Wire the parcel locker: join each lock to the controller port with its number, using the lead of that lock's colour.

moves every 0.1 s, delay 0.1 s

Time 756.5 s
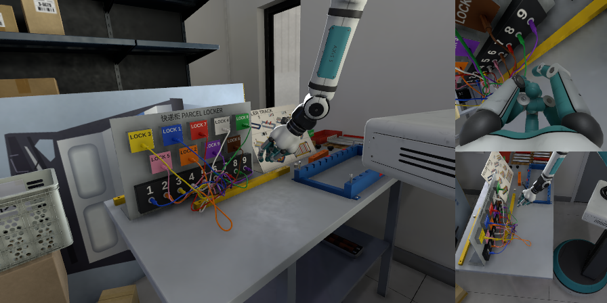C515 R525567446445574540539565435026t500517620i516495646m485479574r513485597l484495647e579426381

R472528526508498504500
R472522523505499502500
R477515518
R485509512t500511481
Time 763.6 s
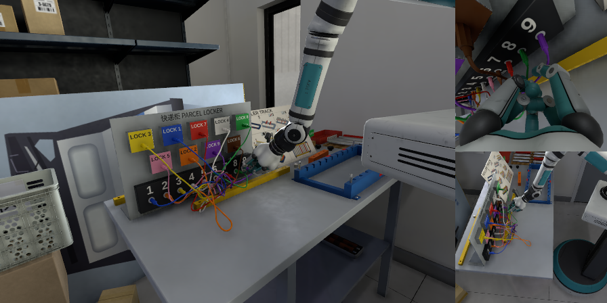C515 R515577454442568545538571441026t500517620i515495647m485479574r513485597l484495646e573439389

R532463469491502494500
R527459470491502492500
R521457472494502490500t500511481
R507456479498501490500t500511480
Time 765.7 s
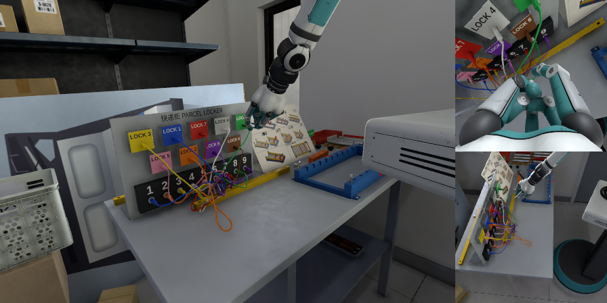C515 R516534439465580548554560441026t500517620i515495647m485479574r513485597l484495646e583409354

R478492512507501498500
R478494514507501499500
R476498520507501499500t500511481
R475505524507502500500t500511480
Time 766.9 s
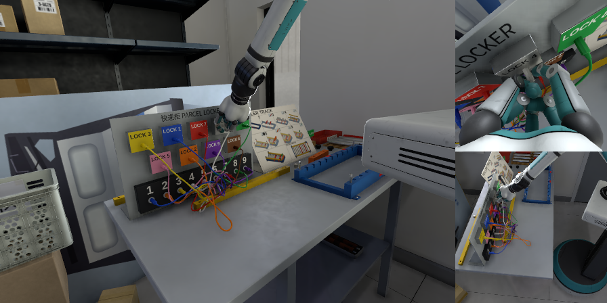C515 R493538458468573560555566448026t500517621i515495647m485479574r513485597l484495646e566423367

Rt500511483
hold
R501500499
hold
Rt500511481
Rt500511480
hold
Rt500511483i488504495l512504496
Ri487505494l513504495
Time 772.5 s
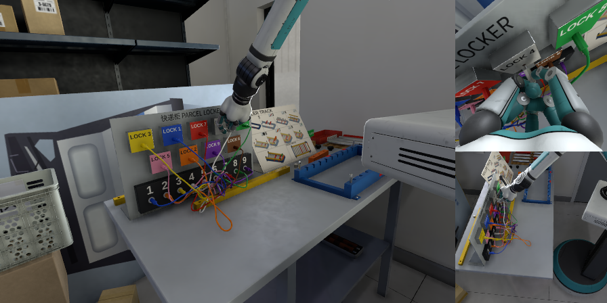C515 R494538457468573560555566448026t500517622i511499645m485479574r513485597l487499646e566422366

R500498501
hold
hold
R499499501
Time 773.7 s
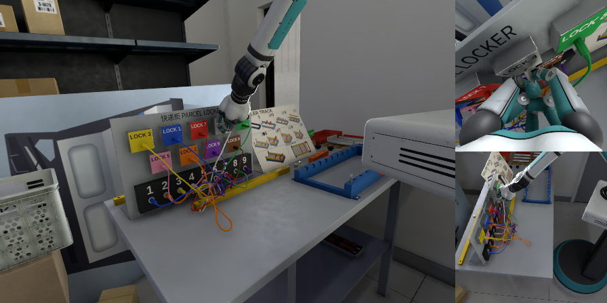C515 R494538458468573560555566448026t500517622i510501644m485479574r513486597l487502646e566423367

R498496502
R499498501
R500501501
R500502501
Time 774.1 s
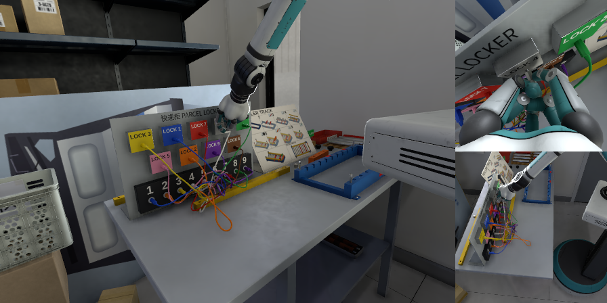C515 R493537458468573560555566448026t500517621i510502644m485479574r513486597l487503645e566423367

R500500501
R500498501
R500497501
hold
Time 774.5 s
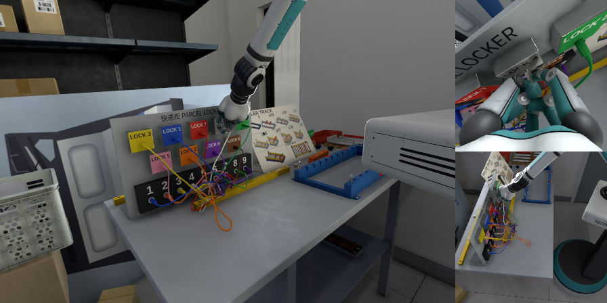C515 R493538458469573560555566448026t500517622i510502644m485479574r513486597l487503645e565423367

hold
hold
Rt500511484i508497501l493498500
Rl492497500
Rt500511482i508497500l492497500
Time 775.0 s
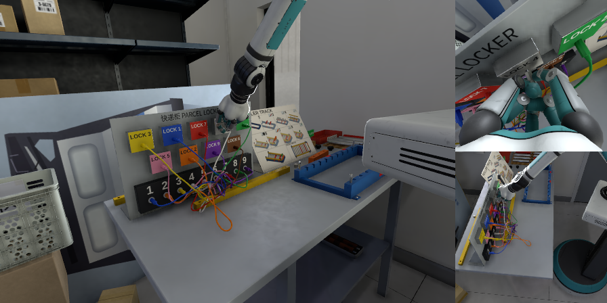C515 R493538459469573560555566448026t500517621i511502644m485479574r513486597l486503645e565423367

Ri507497500l495497501
Rt500511480i501497501l502496501
Ri498497502l504496501
Rt500511483i497497502l505497501
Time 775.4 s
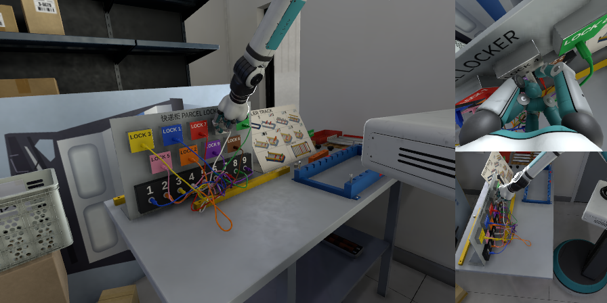C515 R493538459468573560555566448026t500517621i519498644m485479574r513486597l480499646e565423367

Ri497498501
Rl502499500
hold
Rt500511481
Rt500511480
R502499498
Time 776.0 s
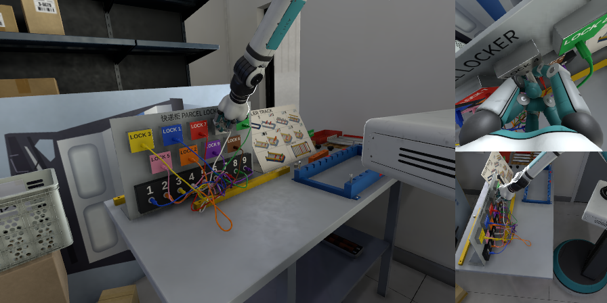C515 R493538459468573560555566448026t500517622i516495647m485479574r513486597l484495646e565423367

R504500495t500511483
R506501492
R508502490
R508502490
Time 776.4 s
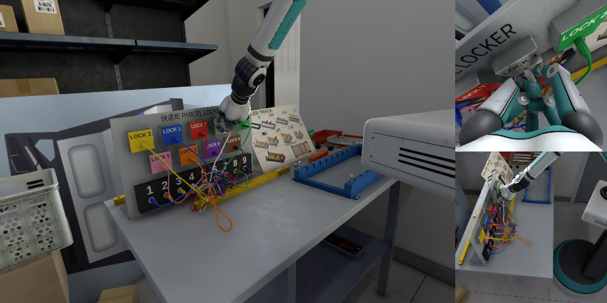C515 R494538457468573560555566448026t500517621i516495646m485479574r513486597l484495646e566422366

R508503490t500511481
R508503491t500511480
R505501494
Rt500511483
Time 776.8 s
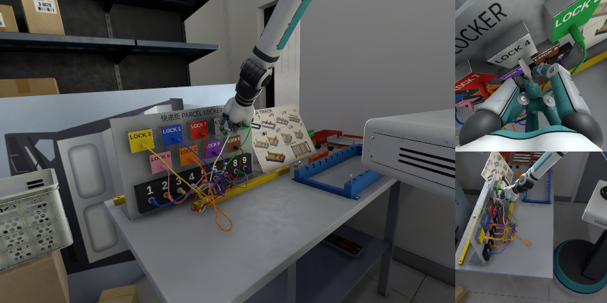C515 R497540453468573560555566448026t500517621i516495646m485479574r513486597l484495646e567421365

hold
hold
Ri492503499l508502499
Rt500511481
Rt500511480i492503499l508502499
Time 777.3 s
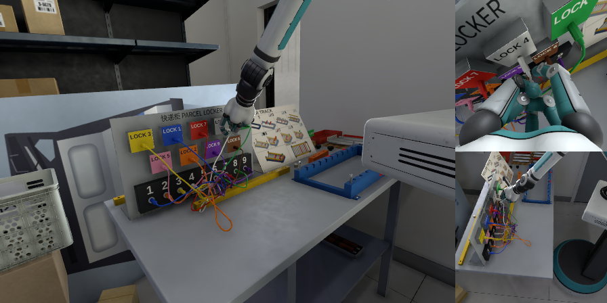C515 R497540453468573560555566448026t500517622i515495647m485479574r513486597l486496646e567421364

Ri495501499l505502499
Rt500511483i492502497
Ri489502496
Ri488502495l507501497
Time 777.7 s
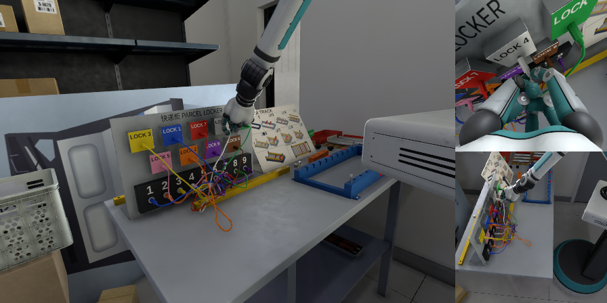C515 R497540453468573560555566448026t500517621i509498647m485479574r513485597l490497647e567421364

Ri486502493l511501494
Rt500511481i486502491l516501492
Rt500511480i487501492l518500490
Ri488500493l519499489
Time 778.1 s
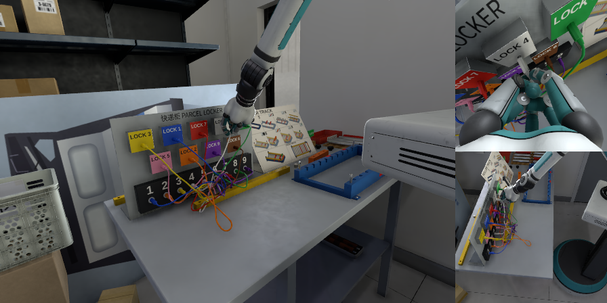C515 R497540453468573560555566448026t500517622i507498647m485479574r513485597l489498648e567421364

Rt500511483i489499493l519498489
hold
hold
R500497502
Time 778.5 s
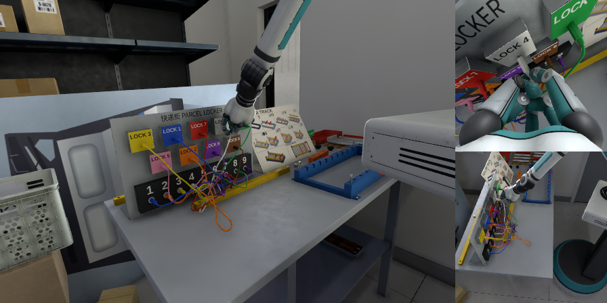C515 R497540453468573560555566448026t500517621i509497647m485479574r513486597l491497647e567421364

R499495504
R498493505
R496493507
R495494508t500511483i495498498l505498498
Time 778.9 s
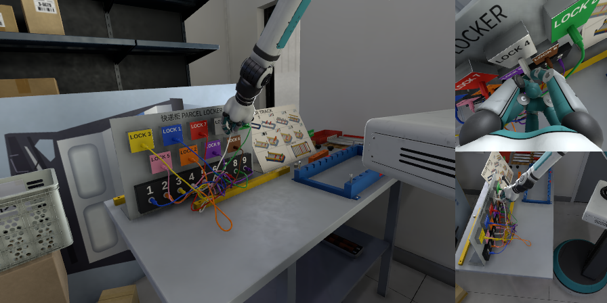C515 R497539454469573560555566448026t500517621i509499646m485479574r513486597l491499646e567421365

R495496508i492497498l507497497
R494496508i490493497l510493496
R495496508i487490496l512490495
R494495509t500511481i486491494l513491494
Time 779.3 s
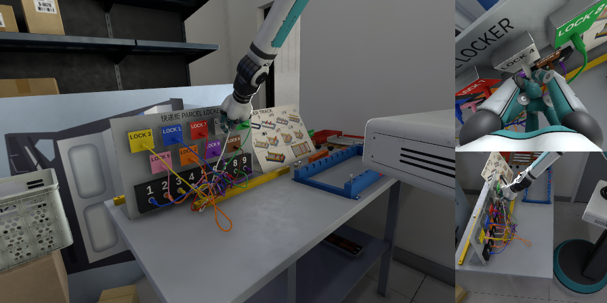C515 R495537456469574560555566448026t500517622i509502646m485479574r513486597l491503646e567421365

R493495510t500511480i486491493l515491493
R493495510
hold
R495496508
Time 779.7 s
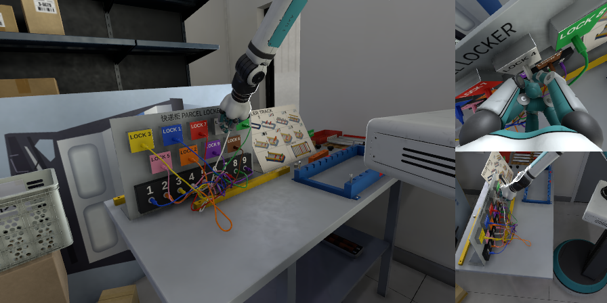C515 R494537457469574560555565448026t500517621i508506645m485479574r513486597l491507645e566422366

hold
R495496508
R494495510
R493495511
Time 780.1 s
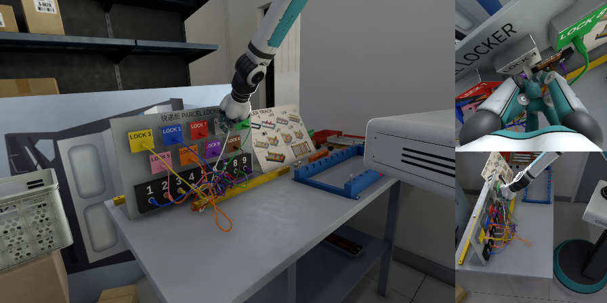C515 R494537457469574560555565448026t500517621i508507644m485479574r513485597l491508644e566422366

R497497506
R501499500
R503500497
R505501496
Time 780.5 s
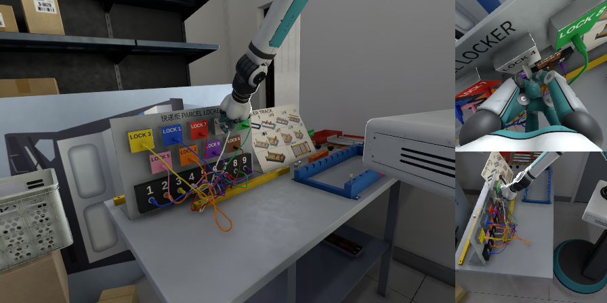C515 R495537456469574560555565448026t500517621i509503646m485479574r513485597l491504645e566422366

R506502495
R506504494
R504503495
hold
